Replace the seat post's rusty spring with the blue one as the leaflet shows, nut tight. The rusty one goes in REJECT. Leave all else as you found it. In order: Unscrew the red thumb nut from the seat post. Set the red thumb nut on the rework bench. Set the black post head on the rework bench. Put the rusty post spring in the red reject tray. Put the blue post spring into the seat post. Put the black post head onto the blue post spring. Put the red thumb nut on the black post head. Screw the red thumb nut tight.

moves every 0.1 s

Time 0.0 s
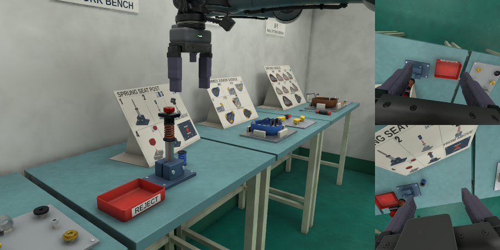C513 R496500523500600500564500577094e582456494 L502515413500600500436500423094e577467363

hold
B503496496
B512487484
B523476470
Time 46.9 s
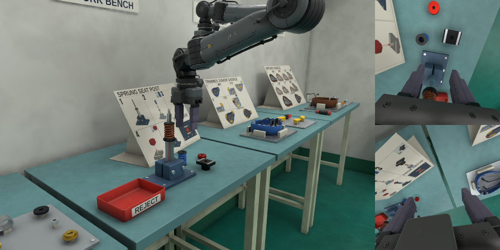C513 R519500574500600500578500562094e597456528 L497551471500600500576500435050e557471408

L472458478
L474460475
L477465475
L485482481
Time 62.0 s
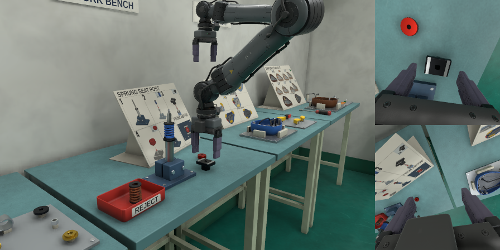C513 R519500574500600500578500562094e597456528 L516580478500600500577500436080e564472423

L501513500
L500504500
hold
hold
L500504500500500500493
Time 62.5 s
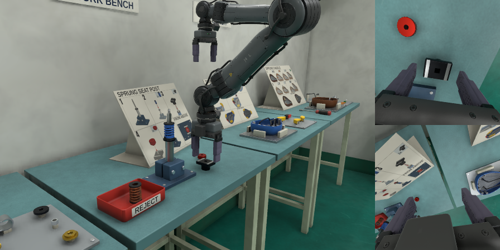C513 R519500574500600500578500562094e597456528 L516582478500600500577500436080e563472425

L500508500
L499509500
L500509500
L500509500
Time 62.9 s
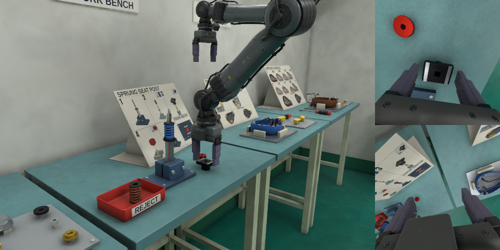C513 R519500574500600500578500562094e597456528 L516586478500600500577500436073e561472427

L500508500
L500505499
hold
hold
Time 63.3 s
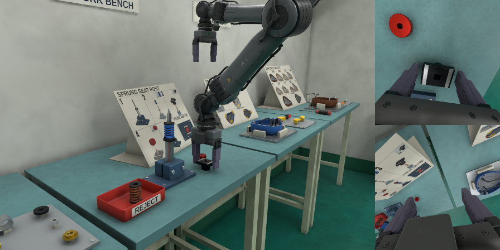C513 R519500574500600500578500562094e597456528 L516588478500600500577500436073e560472428

hold
L500500500500500500469
hold
hold
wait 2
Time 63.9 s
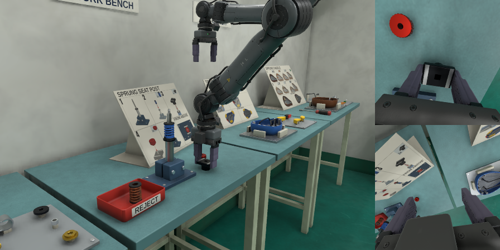C513 R519500574500600500578500562094e597456528 L516588478500600500577500436055e560472428

hold
L500493500
L500482500e507499487
L499468500
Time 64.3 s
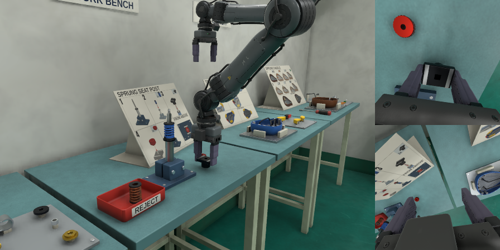C513 R519500574500600500578500562094e597456528 L516586478500600500577500436055e562472426

L498456499
L497449500
L494447500
L490447498
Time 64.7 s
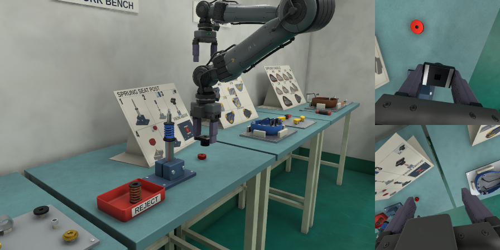C513 R519500574500600500578500562094e597456528 L514563478500600500577500436055e567470416

L487447497
L482449495
L477452492
L472457487
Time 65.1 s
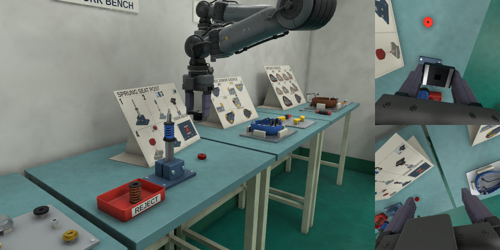C513 R519500574500600500578500562094e597456528 L507541476500600500577500436055e562470407

L466463481
L463472475
L462482469
L469492470
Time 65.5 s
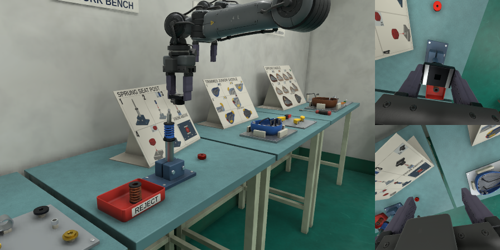C513 R519500574500600500578500562094e597456528 L491528465501600500577500436055e560471408

L480501478
L490505487
L496503494
hold
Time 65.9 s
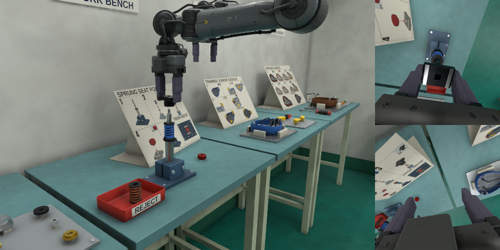C513 R519500574500600500578500562094e597456528 L486529458500600500577500436055e561471411

hold
L500506500
L500513500
L500516500
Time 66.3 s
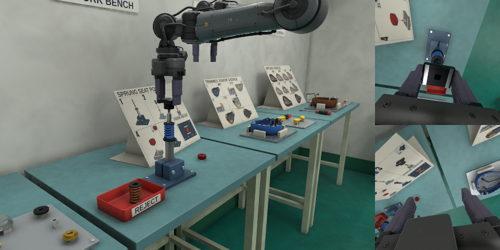C513 R519500574500600500578500562094e597456528 L486532458500600500577500436055e562471412

L500516500
L500516500
L500516501
L499514500
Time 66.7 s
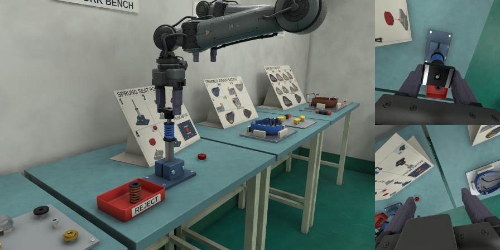C513 R519500574500600500578500562094e597456528 L486539458500600500577500436055e563471416

L500511500500500500511
hold
L500501500
hold
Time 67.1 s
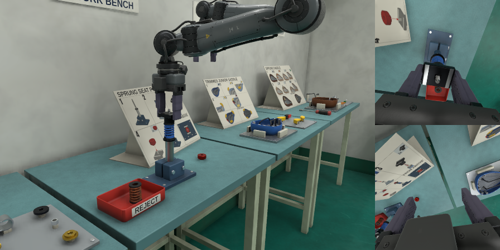C513 R519500574500600500578500562094e597456528 L486542458500600500577500436056e563471417

hold
hold
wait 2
L500489500
L500477500
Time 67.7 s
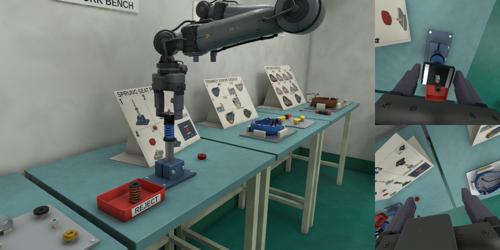C513 R519500574500600500578500562094e597456528 L486540458500600500577500436066e563471416

L501469502
L504468506500500500495
L510482515e495499489
L516500523
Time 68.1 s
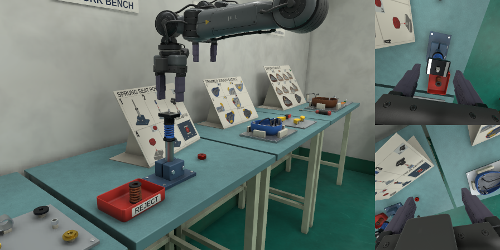C513 R519500573500600500578500562094e597456528 L488528461500600500577500436066e561471409

L519516530
L520527533
L521533533
L520535531
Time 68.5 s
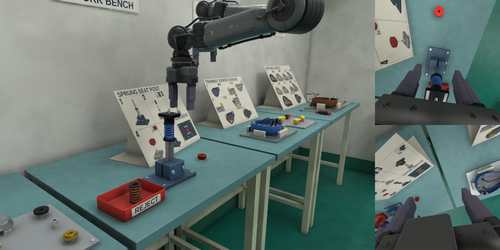C513 R519500574500600500578500562094e597456528 L496539475500600499577500436061e558472412

L519536530
L519537530
L518538529
L517539528
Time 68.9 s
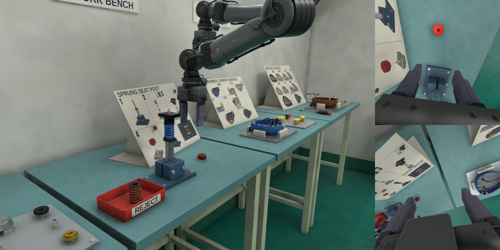C513 R519500574500600500578500562094e597456528 L504556488500600500577500436061e558473423

L517539526
L517540525
L515541523
L513541521
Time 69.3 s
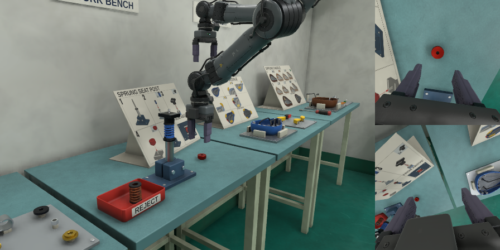C513 R519500574500600500578500562094e597456528 L512574499500600500577500436061e556472438

L508534513
L504525505
L501513500
hold
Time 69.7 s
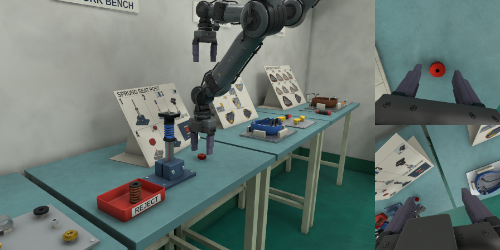C513 R519500574500600500578500562094e597456528 L514585503500600500577500436061e550471447

hold
L500500499
L500501499500500500489
L500504499
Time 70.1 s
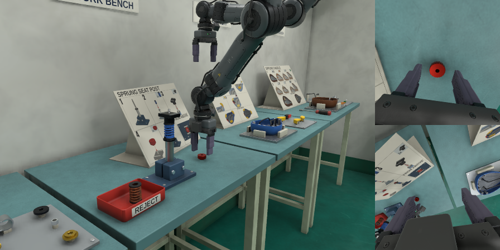C513 R519500574500600500578500562094e597456528 L514585503500600500577500436061e551471447

L500507500
L499509500
L499509500
L500509500
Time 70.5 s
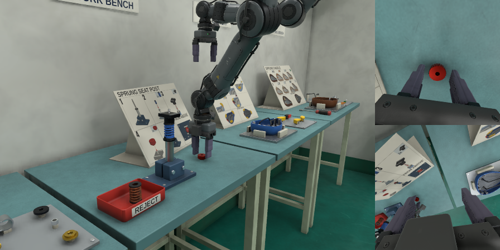C513 R519500574500600500578500562094e597456528 L514589503500600500577500436050e548470449

L500508500
L500505500
hold
hold
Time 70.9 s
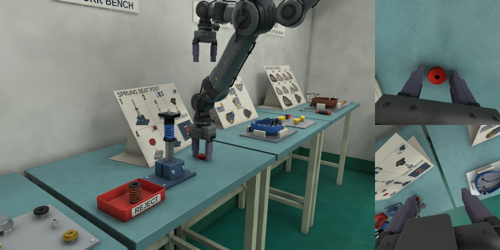C513 R519500574500600500578500562094e597456528 L514591503500600500577500436050e545469452

hold
L500500500500500500469
hold
hold
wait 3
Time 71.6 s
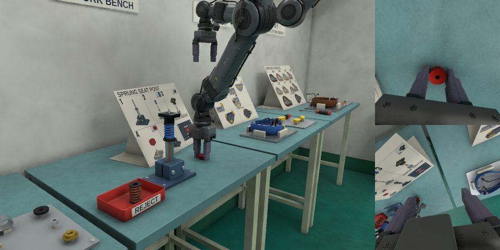C513 R519500574500600500578500562094e597456528 L514591503500600500577500436033e545469452

hold
hold
L499493500500499500500
L499481500500497500500e512506479
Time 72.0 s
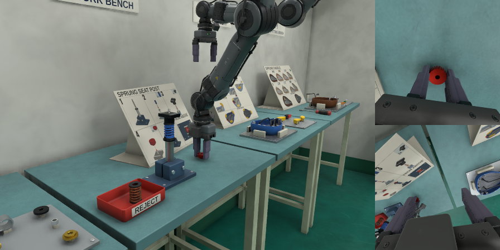C513 R519500574500600500578500562094e597456528 L513590503500600500577500437033e547470451

L496468500500492500500e516507472
L488458501500486500500e516504478
L479454504500482500500
L471455504500481500500
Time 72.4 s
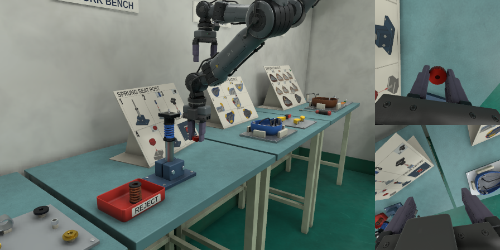C513 R519500574500600500578500562094e597455528 L507571504500600500589500455033e553472441

L465459501500481500500
L461462499500481500500
L460464495499481500500
L459465490499481500500
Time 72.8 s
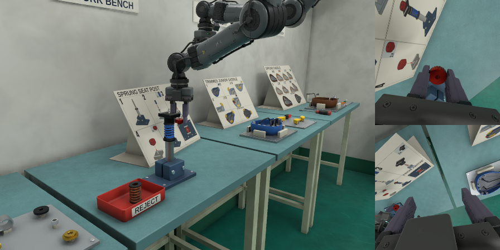C513 R519500574500600500578500562094e597456528 L490554502500600500599500483033e549472442

L461467484500481500500
L465469476500481500500
L473470468500481500500
L483473460500481500500
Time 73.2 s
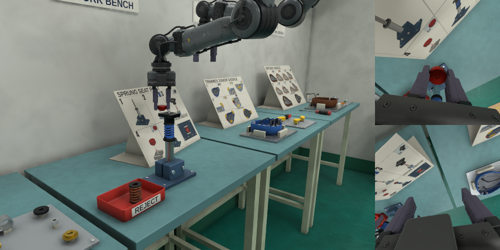C513 R519500574500600500578500562094e597456528 L477541493500600501600500508033e542473437

L494477454499481500500
L505481451499481499500
L514486451500481499500
L520490452500481500500e523497459
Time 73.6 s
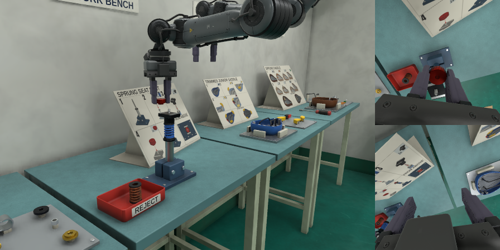C513 R519500574500600500578500562094e597455528 L479532469500600501591500540033e545473421

L521494459499484500500e523496466
L516499470499489500500
L510502484500493500500
hold
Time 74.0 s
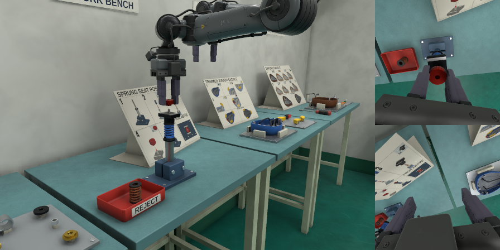C513 R519500574500600500578500562094e597455528 L486531458500600501584500554033e555472411

hold
hold
hold
hold
L500500501
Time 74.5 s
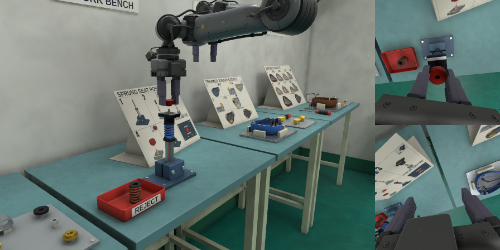C513 R519500574500600500578500562094e597455528 L486531458500600500584500554033e555472411

hold
hold
hold
L500504500
L500508499
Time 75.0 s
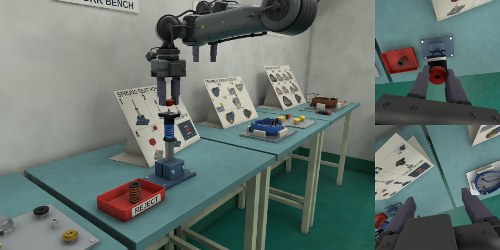C513 R519500574500600500578500562094e597455528 L486532458500600500584500554033e555472412

L500508500
L500507500
L500506499
L500507499
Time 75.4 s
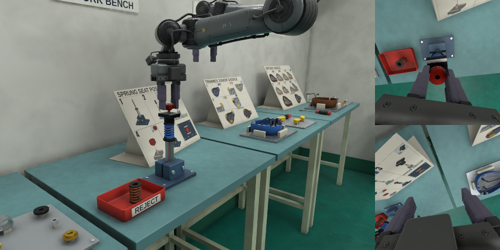C513 R519500574500600500578500562094e597455528 L486535458500600500584500554033e558472415

hold
hold
hold
L499501500499523500500
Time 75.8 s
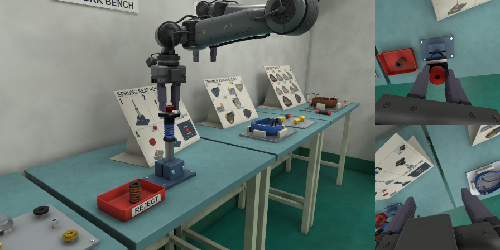C513 R519500574500600500578500562094e597455528 L486536458500600500584500554033e558472417

L499501500499546500500
L499501500500554500500
L500501500500555500500
L500501500500555500500
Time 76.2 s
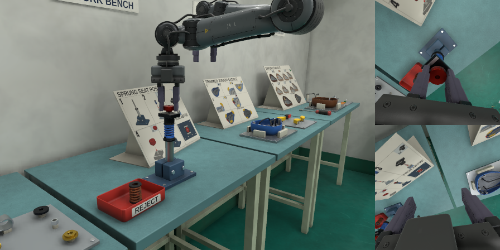C513 R519500574500600500578500562094e597455528 L486536458500600500598500482033e561471415

L500501500500555500500
L500501500500556500500
L500501500500556500500
L500501500500555500500
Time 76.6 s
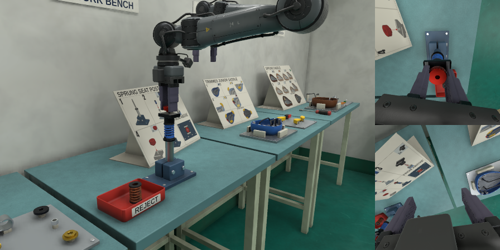C513 R519500574500600500578500562094e597455528 L486536458500600500553500415033e564471414

L500501500500555500500
L500501500500555500500
L500501500500555500500
L500501500500555500500
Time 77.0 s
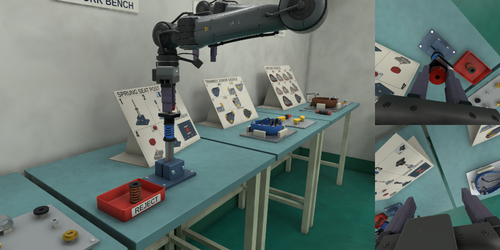C513 R519500574500600500578500562094e597455528 L486536458500600500474500404033e565471415

L500501500500556500500
L500501500500556500500
L500501500500555500500
L500501499500555500500
